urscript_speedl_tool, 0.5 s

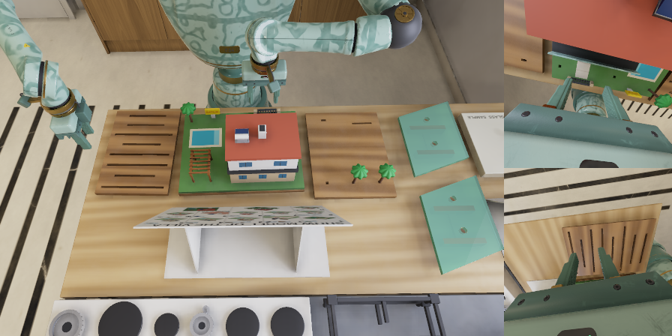R -437 707 496, 0 100 0, -11 0 99, 38. L 20 724 636, 0 100 0, -100 0 -2, 58. Base. Camera 878, -1 87 49, 100 2 0

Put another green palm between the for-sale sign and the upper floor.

speedl(in_tool([0.000, 0.000, 0.000, 0.00, 0.00, 0.00]), a=5) # right
rq_move(168) # right
speedl(in_tool([0.055, -0.228, -0.002, 0.00, 0.00, 0.00]), a=5) # left
rq_move(121) # left
set_base([0.000, 0.000, 0.000])
